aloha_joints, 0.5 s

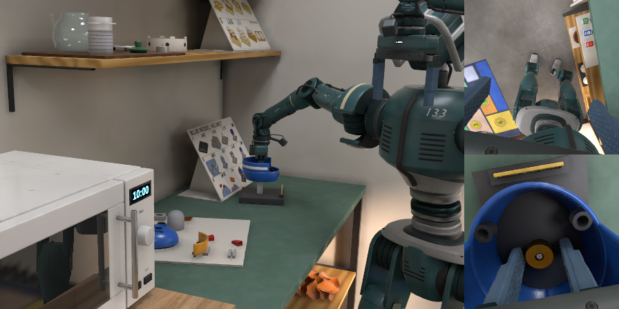R joints 70 115 -127 46 -39 62 132, -62 -785 99, 1 1 -100, 62 78 1, 40. L joints 153 30 -111 97 -36 99 -119, 333 118 508, 0 0 -100, 0 -100 0, 110. Torso joints 492. Base. Camera 1262 796 619, -59 -78 -21, -80 60 2
[2.675, 0.529, -1.933, 1.697, -0.628, 1.733, -2.073, 1.00, 1.215, 2.016, -2.221, 0.794, -0.677, 1.080, 2.295, 0.37, 0.492, 0.000, 0.000, 0.000]

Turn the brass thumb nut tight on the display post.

[2.676, 0.528, -1.933, 1.695, -0.627, 1.734, -2.074, 1.00, 1.342, 2.058, -2.164, 0.794, -0.869, 1.132, 1.273, 0.37, 0.491, 0.000, 0.000, 0.000]
